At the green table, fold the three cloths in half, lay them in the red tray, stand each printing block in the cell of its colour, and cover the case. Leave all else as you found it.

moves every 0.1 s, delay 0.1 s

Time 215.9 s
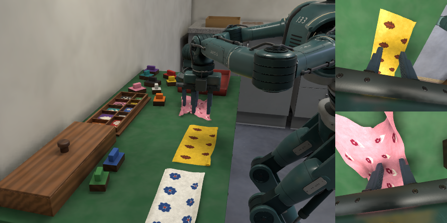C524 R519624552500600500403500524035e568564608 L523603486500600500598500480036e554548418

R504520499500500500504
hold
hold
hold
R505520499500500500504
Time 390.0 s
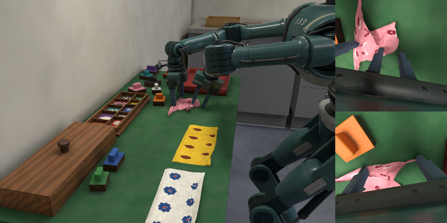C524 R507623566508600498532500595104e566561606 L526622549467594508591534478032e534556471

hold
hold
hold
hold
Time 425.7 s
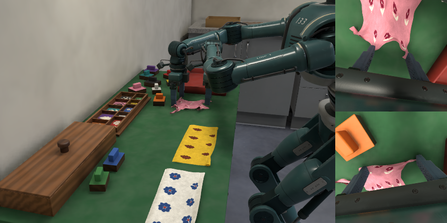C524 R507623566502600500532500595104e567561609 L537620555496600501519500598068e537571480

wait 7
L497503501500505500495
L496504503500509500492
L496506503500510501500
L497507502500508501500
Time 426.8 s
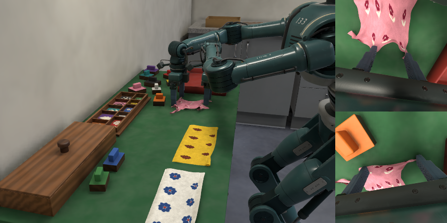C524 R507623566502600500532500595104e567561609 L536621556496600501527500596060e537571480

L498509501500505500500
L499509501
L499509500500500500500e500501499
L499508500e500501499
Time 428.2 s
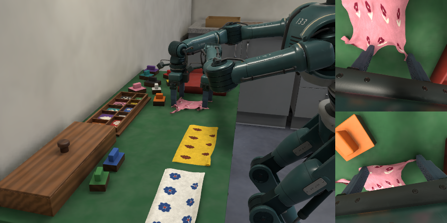C524 R507623566502600500532500595104e567561609 L536624557495600502535500594072e537571481

L505509498
L504509497499501498504
L505509497
L505509497499501498506
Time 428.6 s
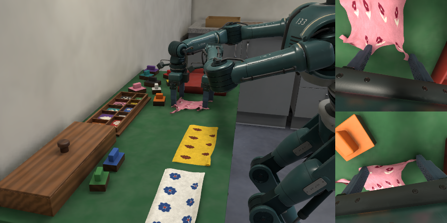C524 R507623566502600500532500595104e567561609 L537624557494600502536500593080e538571481

L506509497
L505509498499501498500
L505509498
hold
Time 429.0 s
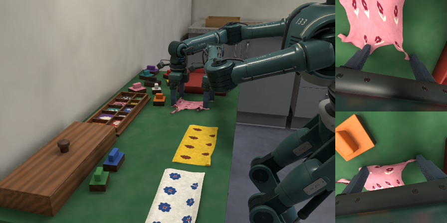C524 R507623566502600500532500595104e567561609 L538624557494600502537501593086e538571481

hold
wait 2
R500505500 L503503498500500498500
R500498500499500500497 L502497498
R500491500 L499490499501500499500
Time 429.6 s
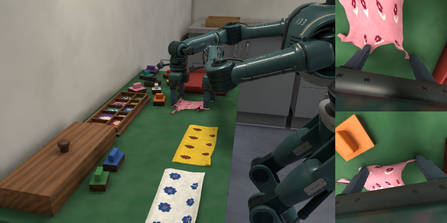C524 R507623566502600500532499595104e567561609 L538624557495600501538501592087e538571481

R501485500500498502494 L496484499501501501497
R501486501501494503495 L492483494501502502500
R501491502501491504495 L488484487501503503495
R502494503501489504500 L484486479502504503505
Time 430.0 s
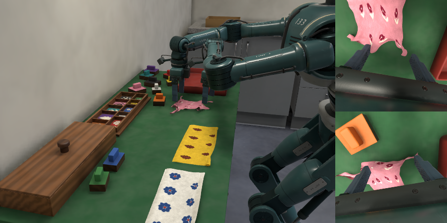C524 R507618566499600500527500596096e567559611 L536617555494600503540500592087e537569479

R504495503501489504492 L482488474502505503490
R505496504501490504500 L481490473501505503500e497489470
R505498504500490504495 L481493475501504502500
R504499504500490504500 L482496479501504502500
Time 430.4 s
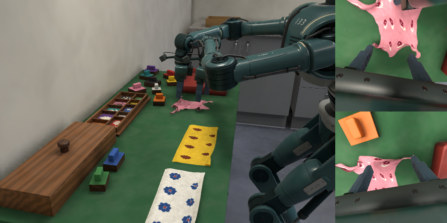C524 R509616568493600501512500599079e569557615 L529612544489599506546500589077e535565468

R504500503500490504493 L481498482501504502500
R505500503500489504500 L479500486502505503500
R505501504500487505493 L476503488502506504497
R505501504499486506500 L473505490502507504507
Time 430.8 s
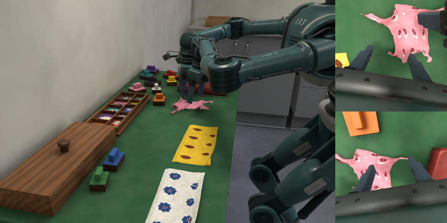C524 R511616569487599499496500600067e572557620 L521611537486599509552499585077e536563459

R506502504499486505494 L471507492502507503500
R506502503499488505500 L472508495502506503500
R506502502499489504497 L474509496502505503500
R505502503499491503500 L479508498502504503500
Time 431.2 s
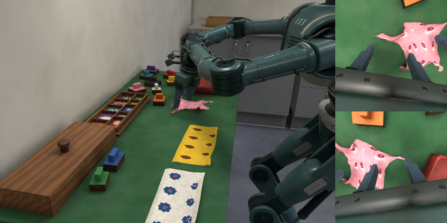C524 R513616571479598495477500597055e576558627 L509614534483598513560500580074e537564454

R504503502500493503500 L483507499502503502500
L490504500501502501503
R501501500
hold
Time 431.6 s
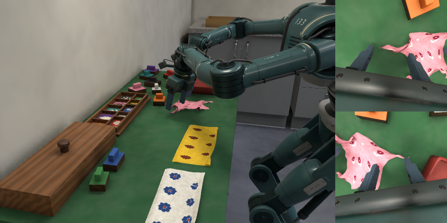C524 R514617571477597493469499595055e578558630 L503617533482597516563500577077e537565454

L500500500500500500495
hold
hold
hold
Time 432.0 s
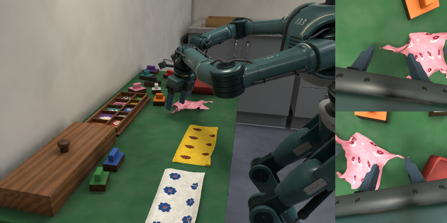C524 R514617571477597493469500595055e578558630 L503617533482597516564500577072e537565454

hold
hold
L501499500
hold
L501500500
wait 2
R500501500500499498503 L501501503499500499497
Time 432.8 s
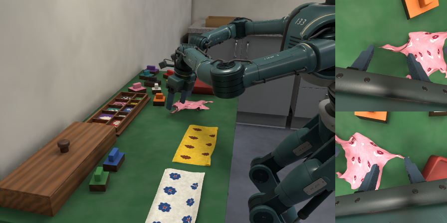C524 R514617571477597493469500595055e578558630 L503616534482597516563500577072e537565454

R499502500501499496496 L502502506497501497491
R498504499502499494500 L503504510496502496500
R499506499503499493493 L503506510495503495495
R500507499503499493500 L503508508495503494500
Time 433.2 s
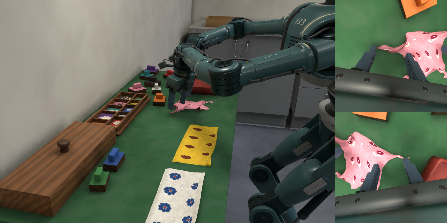C524 R514618571483598494468500595050e577558627 L504618536486598512565500576058e536565458

R500507500502499493500 L502508505495503494500
R500507500502499495500 L502508503496502496500
R500508500501499497500 L501508501497501497500
R500510500501500498500 L501510500
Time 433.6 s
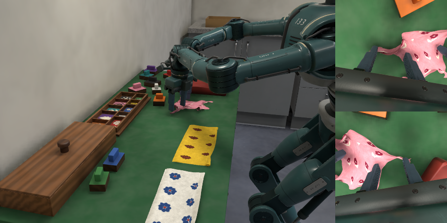C524 R514621571492600497466500594050e574559623 L505621538494600506568500574058e535565465

R500511500501500498500 L500512500499500499500e500501504
R500509499 L500511500499500499497
R500510500500500499500 L500510500499500499496
R500511500 L500511500
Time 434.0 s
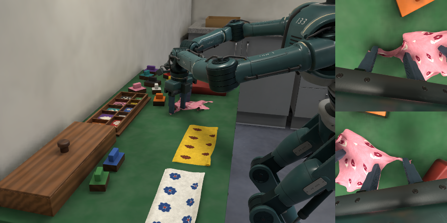C524 R514623571494600498466500594050e573560621 L505624538495600504568501574055e535566467

hold
hold
R500511500500500499500
hold
L500511500500500499505
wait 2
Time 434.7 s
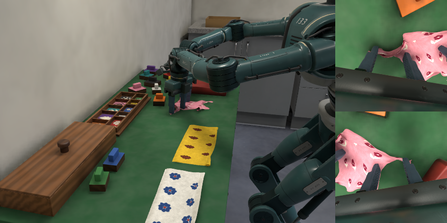C524 R514623571494600498466500594050e573560621 L505624538495600504567501574055e535566467

L499511499500500499497
hold
R500511500500498499497 L499511498500502499500
R501511501500494499500 L500511496500505499500
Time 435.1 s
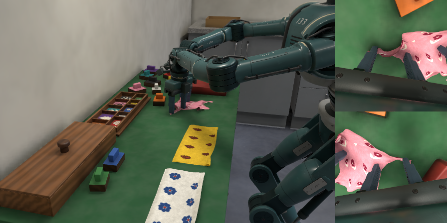C524 R514623571494600498466500594050e573560621 L505624539495600503567501574057e535566467

R502511501500490500500 L500511495500508499500
R503511502500488500500 L500511493500509499500
R504511503500488499500 L500511492500509499500
R505512504501488498500 L500512491500509499503
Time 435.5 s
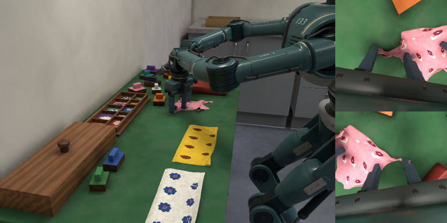C524 R514623571494600497456500590047e573560621 L506624538496600504574501567055e535566466

R505512504501488498500 L499512490500509499500
R505512505501488498506 L498512489499509499500
R505512505501488499503 L498512488499508499503
R505512505501488499500 L498512488499508498500
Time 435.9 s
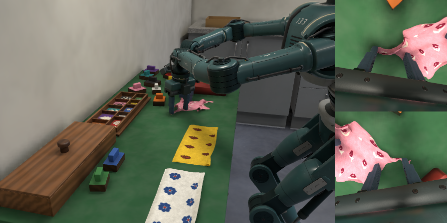C524 R515623571494600496444500583047e574560622 L506624537496600505582500558057e536566464

R506512505502488498500 L499512488499508498500
R506512505502488498500 L499512488498507499500
R506513505502488498503 L498513487498507499504
R506513505502489499500 L498513487498507498500
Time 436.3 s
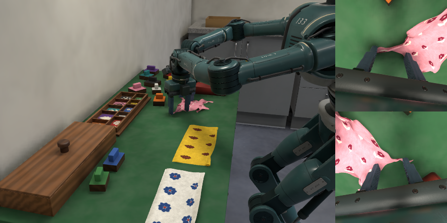C524 R516623572495600495430500572050e574560623 L507624535496600506589501546059e536566461

R506513505502491499500 L499512488498505498500
R506513505502494498500 L499512489498502498500
hold
hold
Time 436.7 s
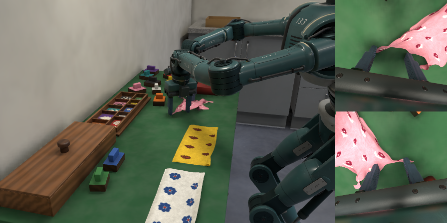C524 R516623572495600494423500564053e575560624 L507624533496600506593502537062e536565460

L498512493
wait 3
L499507493
L499503494499499498500
L499496497500500498500
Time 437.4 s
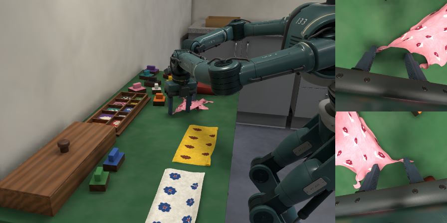C524 R517623572495600494423500563053e575560624 L507624532496600506593502537063e536565460

L500491501501500499503
L500490504501497500503
L501494505500494500497
L500497506499490500500
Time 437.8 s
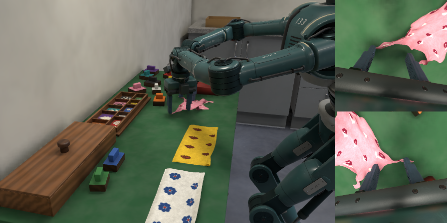C524 R516623572495600494423500563053e575560624 L507621532497600507592501539066e536564459

L500499506498487500493e498496508
L500500507498485500500
L500500509499484500500
L500500509499487501500
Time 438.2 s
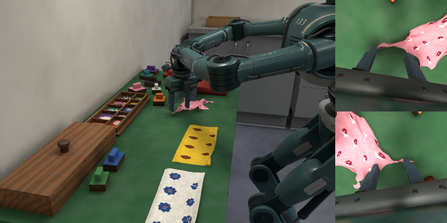C524 R517623572495600494423500563053e575560624 L507620534496600504584502554059e535563462

L500500507499490501500
L500501503499494500500
hold
L500501501500500500503
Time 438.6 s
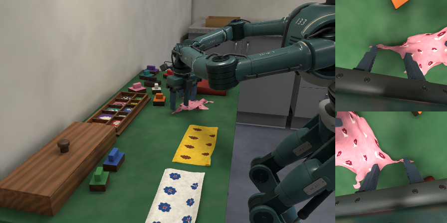C524 R516623572495600494423500563053e575560624 L507620537494600502575503566059e535563465

hold
L499501501500500500496
L499501500
hold
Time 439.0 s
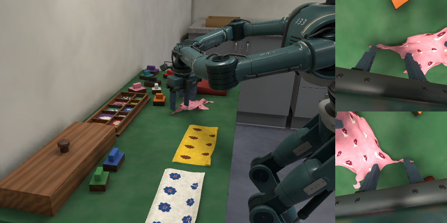C524 R516623572495600494423500563053e575560624 L507620537494600502575503567061e535564465

hold
hold
hold
L499501501
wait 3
L499504500
L500507500500499500500
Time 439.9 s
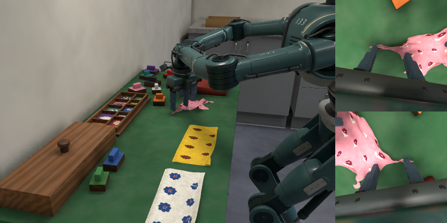C524 R516623572495600494423500563053e575560624 L507620537494600502575503567058e535564465

L500510500
L500511500500499500500
L499511501
L499511501
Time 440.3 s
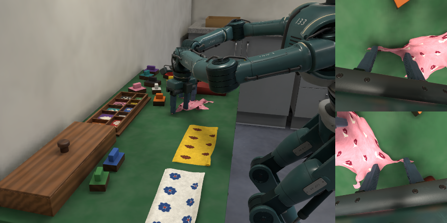C524 R517623572495600494423500563053e575560624 L507623537494600502574503568057e535565465

L499513501
L499515501499499500500
hold
L499515500
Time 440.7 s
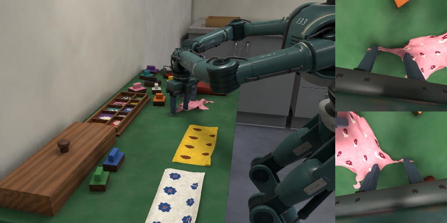C524 R517623572495600494423500563053e575560624 L507624537495600503574501567057e536566465

hold
hold
R505514505 L499516501499499501500
R505515505 L499517501
R505516505
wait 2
R506516505503497499503 L499517499499503501505
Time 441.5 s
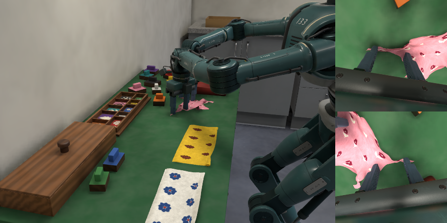C524 R517623572495600494423500563053e575560624 L507624537496600503574501568057e536566465

R507516506503495499506 L500517496499506501503
R508516507502495498500 L501517495499508501500
R509516507502495498503 L502517493499509501500
R509516507503494498500 L502517490498510500500
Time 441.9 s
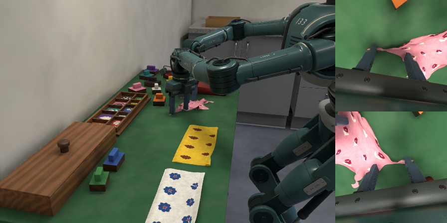C524 R516623572494600494421499561058e575560625 L507624537496600505577500564061e536566464

R509516507504494498504 L502517488497510500504
R509517508504495498500 L502517487496510500500
R510517508503495498504 L501517486496509500506
R510517508503495498500 L503517485496509499500
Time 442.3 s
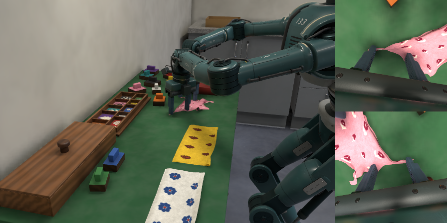C524 R517623573495600493418500557063e576560626 L507624536495600507584501555064e536566462

R510517508503495499503 L503517485496509499500
R510517508504495499500 L502517484495508500500
R510517508504495498504 L502517484495508500505e501500494
R509517508504495498500 L501517484495508500500
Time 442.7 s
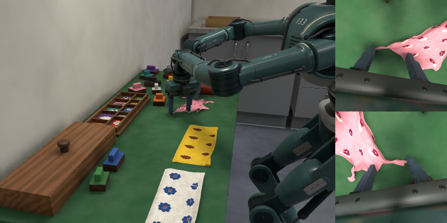C524 R519623574495600492415500553068e577560627 L507624534496600508590500544067e536566459

R510517507504495499500 L503517485495508500500
L502517486
R508517507
hold
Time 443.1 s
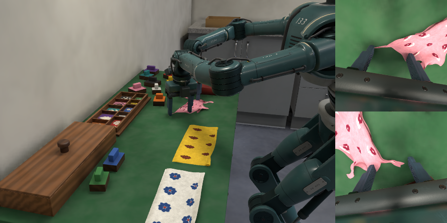C524 R519623574496600493413500549071e577560627 L508624532496600509593500537071e536565458

hold
R504510505
R502504504504498499503
R500498501503499500503 L501517489495502500500
R499493498502500500489
